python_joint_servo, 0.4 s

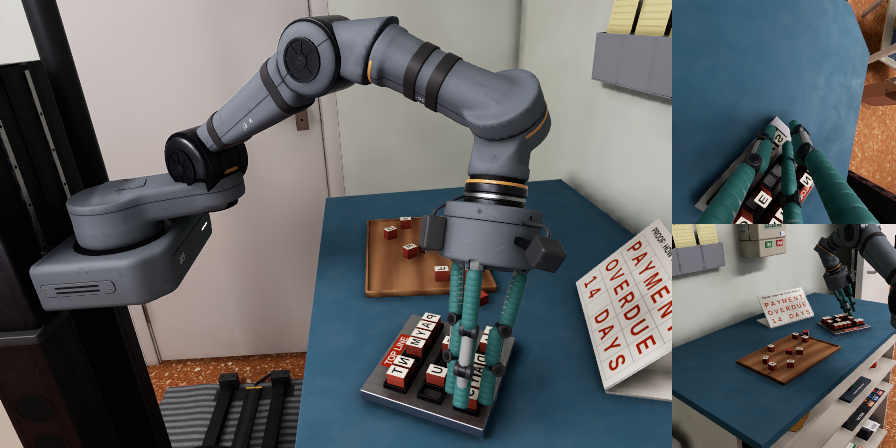R joints -16 47 52 63 -50 79 168, 556 -309 46, -21 -36 -91, -45 -79 42, 26. Torso joints 696. Base. Camera 458 -711 424, -6 92 -39, 100 2 -9
arm.servo_j([-0.276, 0.816, 0.910, 1.105, -0.865, 1.374, 2.932])
arm.gripper.move(0.026)
torso.move(0.696)
base.move(0.000, 0.000, 0.000)

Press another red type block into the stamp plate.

arm.servo_j([-0.271, 0.809, 0.907, 1.101, -0.865, 1.388, 2.923])
arm.gripper.move(0.000)
